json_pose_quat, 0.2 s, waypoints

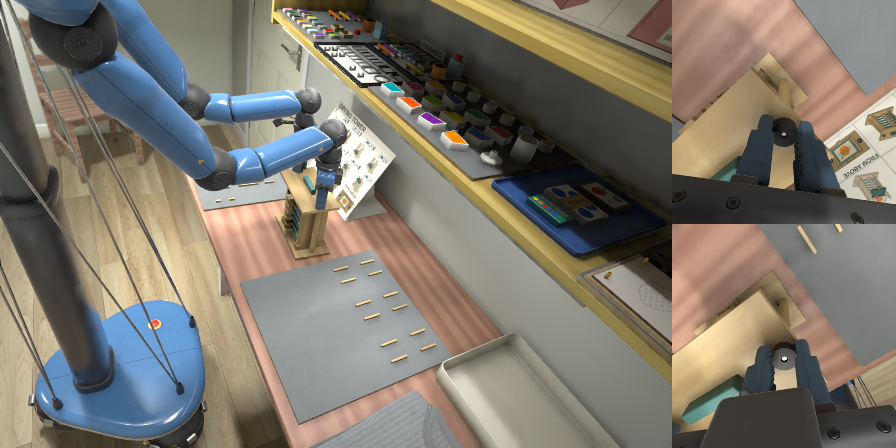R 592 -91 218, 0 0 -100, -38 -93 0, 23. L 585 92 218, 0 0 -100, 76 65 0, 23. Base. Camera 173 -966 954, 37 67 -64, 92 -35 17
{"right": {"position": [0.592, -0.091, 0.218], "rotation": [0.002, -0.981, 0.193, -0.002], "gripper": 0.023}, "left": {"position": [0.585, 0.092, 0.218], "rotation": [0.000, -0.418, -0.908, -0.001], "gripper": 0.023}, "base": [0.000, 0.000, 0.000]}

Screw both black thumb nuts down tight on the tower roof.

{"right": {"position": [0.593, -0.092, 0.216], "rotation": [0.001, -0.916, 0.400, 0.003], "gripper": 0.013}, "left": {"position": [0.585, 0.092, 0.217], "rotation": [0.000, -0.605, -0.796, -0.001], "gripper": 0.013}, "base": [0.001, 0.000, 0.000]}
